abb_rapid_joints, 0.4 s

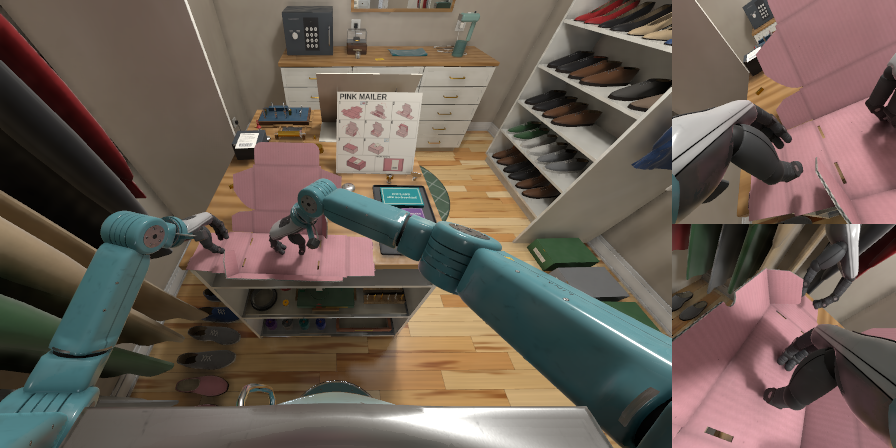R joints 64 -5 -75 57 68 -57 -26, 477 125 20, -1 -8 -100, 18 98 -9, 40, tips 15 19 125, 21 74 126, 4 75 125. L joints 12 32 -2 112 30 -77 29, 480 310 54, 3 -22 -97, -98 -18 1, 32, tips 15 -23 124, 21 -70 125, 4 -71 125. Torso joints 361. Base. Head 0 50. Camera 127 0 553, 64 0 -77, 0 -100 0
T_ROB_R: MoveAbsJ [64.4,-5.0,-74.7,56.6,68.3,-57.4,-25.8], vmax, fine, tool0;
T_ROB_R: g_MoveTo 40.1;
T_ROB_R: Set_thumb [15.4,19.3,124.5];
T_ROB_R: Set_index [20.9,74.0,125.8];
T_ROB_R: Set_middle [4.2,74.7,125.3];
T_ROB_L: MoveAbsJ [11.9,31.5,-1.8,112.2,30.3,-76.7,28.5], vmax, fine, tool0;
T_ROB_L: g_MoveTo 31.9;
T_ROB_L: Set_thumb [15.4,-23.5,124.1];
T_ROB_L: Set_index [21.1,-69.7,125.2];
T_ROB_L: Set_middle [4.0,-71.1,124.9];
Set_torso [360.7];
Set_base [0.0,0.0,0.0];
Set_head [-0.1,50.0];

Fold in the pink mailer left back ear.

T_ROB_R: MoveAbsJ [64.2,-5.1,-75.1,56.1,68.1,-57.7,-25.7], vmax, fine, tool0;
T_ROB_R: g_MoveTo 39.8;
T_ROB_R: Set_thumb [15.6,19.2,124.5];
T_ROB_R: Set_index [21.4,73.6,125.6];
T_ROB_R: Set_middle [4.2,74.7,125.5];
T_ROB_L: MoveAbsJ [21.8,32.0,2.6,85.1,54.1,-65.4,10.1], vmax, fine, tool0;
T_ROB_L: g_MoveTo 25.6;
T_ROB_L: Set_thumb [15.2,-28.7,123.6];
T_ROB_L: Set_index [21.0,-65.8,124.8];
T_ROB_L: Set_middle [4.1,-68.6,124.9];
Set_base [0.1,-0.2,0.0];
Set_head [-0.1,49.9];
